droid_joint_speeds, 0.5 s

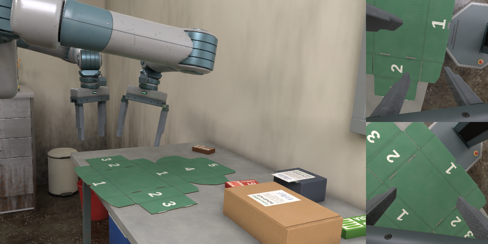R joints 81 19 -94 101 -88 87 44, 504 -17 151, -20 0 -98, -61 79 12, 128. L joints 79 35 -99 137 71 -87 29, 396 129 140, 3 0 -100, -96 -27 -3, 73. Torso joints 792. Base. Camera -39 -1078 434, 55 81 -19, 83 -55 4

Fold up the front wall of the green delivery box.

[-0.27, -0.26, -0.12, -0.48, -0.14, -0.16, 0.88, 0.00, -0.28, -0.38, -0.28, -0.21, -0.49, 0.03, -0.05, 0.45, 0.001, 0.000, 0.000, 0.000]
